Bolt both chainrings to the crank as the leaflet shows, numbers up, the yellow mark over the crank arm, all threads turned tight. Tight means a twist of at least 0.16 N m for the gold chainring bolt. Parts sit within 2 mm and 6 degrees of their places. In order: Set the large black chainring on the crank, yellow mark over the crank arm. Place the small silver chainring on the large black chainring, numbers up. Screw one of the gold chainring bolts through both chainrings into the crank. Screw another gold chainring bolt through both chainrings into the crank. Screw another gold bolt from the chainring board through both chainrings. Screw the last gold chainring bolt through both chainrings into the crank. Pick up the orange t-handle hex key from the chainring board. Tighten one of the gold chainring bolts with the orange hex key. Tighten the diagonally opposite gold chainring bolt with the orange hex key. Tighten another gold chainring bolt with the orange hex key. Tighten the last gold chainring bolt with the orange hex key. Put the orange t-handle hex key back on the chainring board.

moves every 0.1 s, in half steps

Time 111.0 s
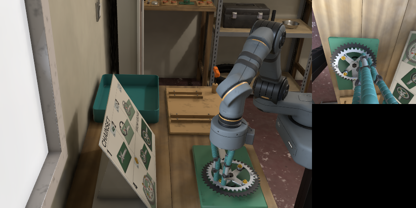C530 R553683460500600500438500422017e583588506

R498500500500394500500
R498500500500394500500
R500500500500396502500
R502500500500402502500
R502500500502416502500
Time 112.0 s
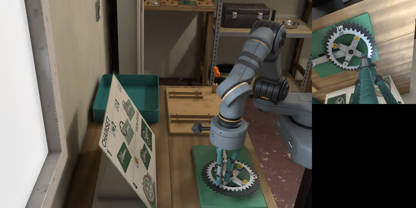C530 R553683460500600501538501408016e583587505

R500500500500574500500
R500500500498594500500
R500500500498600500500
R500500500500604500500
R500500500500606498500
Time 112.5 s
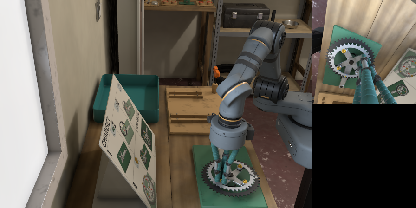C530 R553683460500600500450500413008e583588506

R500500500500606498500
R500500500500606498500
R500500500500606500500
R500500500500606500500
R500500500500606500500e500506502
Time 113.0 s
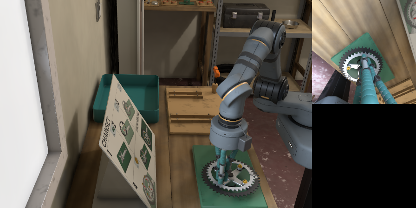C530 R553683460500600500400500495008e583588505

R498500500498606498500
R498500500498606500500
R498500500500606500500
R498500500500606500500
R500500500498606500500
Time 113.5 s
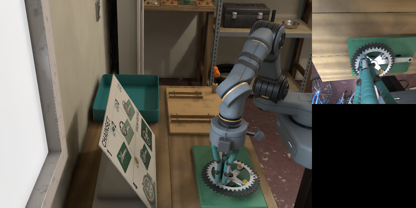C530 R553683460500600500442500582008e583588506

R500500500498606500500
R500500500500606500500
R500500500500606498500
R500500500500606498500
R500500500500606500500
